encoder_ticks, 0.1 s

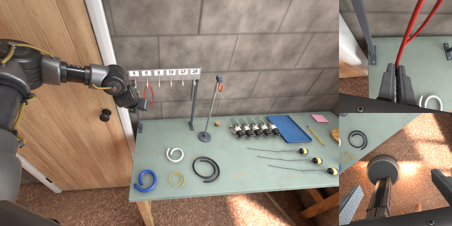R joints 157 -6 142 76 84 71 -131, 487 -313 1501, 0 0 -100, 0 -100 0, 110. L joints 105 43 -122 104 -49 -28 -29, 646 336 1107, 60 6 -79, 10 -99 0, 5. Torso joints 890. Base. Head 18 41. Camera 130 25 1593, 72 23 -66, 30 -95 0
3830,1983,3659,2918,3004,2860,558,110,3244,2540,660,3230,1486,1730,1719,5,890,0,0,2048,2248,2518

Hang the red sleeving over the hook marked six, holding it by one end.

3829,1983,3659,2917,3004,2860,558,110,3244,2540,660,3230,1486,1730,1719,6,890,0,0,2048,2248,2518
